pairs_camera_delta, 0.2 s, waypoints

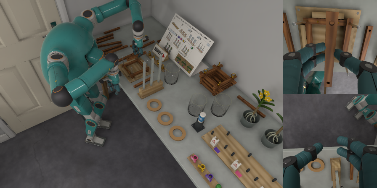R -153 -21 1268, -2 64 77, -53 -66 53, 25, tips 0 -22 146, 12 21 147, -12 20 146. L -24 -284 1555, -2 62 78, 53 67 -52, 12, tips 0 15 145, 12 -14 146, -12 -14 146. Base. Camera 1178, 1 -63 -78

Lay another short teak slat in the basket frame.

R: position x=+0 y=+0 z=+0 grip=-1 thumb thumb_x=+0 thumb_y=+1 thumb_z=+0 index index_x=+0 index_y=+0 index_z=+0 middle middle_x=+0 middle_y=+0 middle_z=+0 | L: position x=+4 y=+21 z=-2 rotation rx=+1.0 ry=-0.3 rz=+0.1 grip=-12 thumb thumb_x=+0 thumb_y=-25 thumb_z=-13 index index_x=+0 index_y=+20 index_z=-9 middle middle_x=+0 middle_y=+20 middle_z=-9 | base forward=+0 left=+0 turn_left=+0.0
